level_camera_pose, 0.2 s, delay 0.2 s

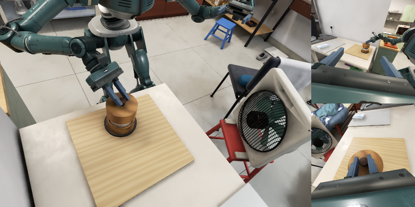R -23 478 390, 67 53 -51, -60 0 -80, 25. L 406 314 814, -63 7 -77, -77 10 63, 110. Base. Camera 639, 14 77 63, 98 -19 0
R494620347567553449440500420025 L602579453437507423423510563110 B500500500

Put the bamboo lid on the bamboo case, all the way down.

R494622348567553449440500420019
